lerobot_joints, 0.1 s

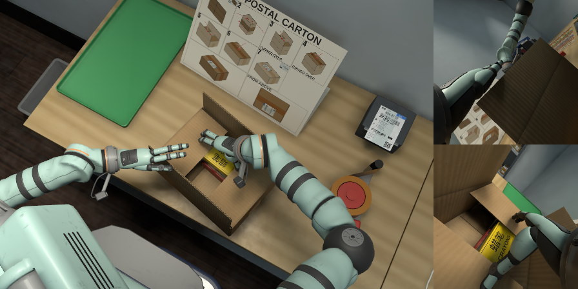R joints 72 37 -86 87 -94 41 147, 447 -3 104, -8 1 -100, 20 98 0, 81, tips 12 -31 89, 18 110 90, 4 111 91. L joints -7 39 -24 132 58 -31 -12, 344 98 173, 43 -49 -76, -49 58 -65, 25, tips 47 -87 63, 22 -121 81, 3 -129 86. Torso joints 329. Base. Camera 93 -176 1245, 31 17 -94, 50 -87 1
{"right_j1.pos": 72.0, "right_j2.pos": 37.4, "right_j3.pos": -86.5, "right_j4.pos": 86.9, "right_j5.pos": -93.8, "right_j6.pos": 40.9, "right_j7.pos": 146.7, "right_grip.pos": 100, "right_thumb_x.pos": 12.5, "right_thumb_y.pos": -31.3, "right_thumb_z.pos": 88.8, "right_index_x.pos": 18.2, "right_index_y.pos": 109.9, "right_index_z.pos": 90.0, "right_middle_x.pos": 3.6, "right_middle_y.pos": 111.4, "right_middle_z.pos": 90.7, "left_j1.pos": -6.9, "left_j2.pos": 38.6, "left_j3.pos": -23.8, "left_j4.pos": 132.4, "left_j5.pos": 58.3, "left_j6.pos": -31.2, "left_j7.pos": -12.0, "left_grip.pos": 31, "left_thumb_x.pos": 46.6, "left_thumb_y.pos": -87.2, "left_thumb_z.pos": 62.7, "left_index_x.pos": 22.1, "left_index_y.pos": -120.5, "left_index_z.pos": 81.2, "left_middle_x.pos": 3.3, "left_middle_y.pos": -129.1, "left_middle_z.pos": 85.6, "t1.pos": 328.7, "forward.pos": 0.0, "left.pos": 0.0, "turn_left.pos": 0.0}

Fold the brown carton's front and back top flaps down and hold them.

{"right_j1.pos": 71.8, "right_j2.pos": 37.4, "right_j3.pos": -86.4, "right_j4.pos": 86.6, "right_j5.pos": -93.4, "right_j6.pos": 41.0, "right_j7.pos": 146.1, "right_grip.pos": 100, "right_thumb_x.pos": 11.2, "right_thumb_y.pos": -31.0, "right_thumb_z.pos": 89.0, "right_index_x.pos": 18.2, "right_index_y.pos": 109.9, "right_index_z.pos": 90.0, "right_middle_x.pos": 1.6, "right_middle_y.pos": 107.4, "right_middle_z.pos": 92.7, "left_j1.pos": -16.1, "left_j2.pos": 28.3, "left_j3.pos": -23.0, "left_j4.pos": 134.0, "left_j5.pos": 46.9, "left_j6.pos": -29.5, "left_j7.pos": -13.4, "left_grip.pos": 31, "left_thumb_x.pos": 46.7, "left_thumb_y.pos": -87.6, "left_thumb_z.pos": 63.0, "left_index_x.pos": 22.1, "left_index_y.pos": -120.5, "left_index_z.pos": 81.2, "left_middle_x.pos": 3.0, "left_middle_y.pos": -128.7, "left_middle_z.pos": 85.5, "t1.pos": 328.6, "forward.pos": 0.1, "left.pos": 0.0, "turn_left.pos": 0.0}
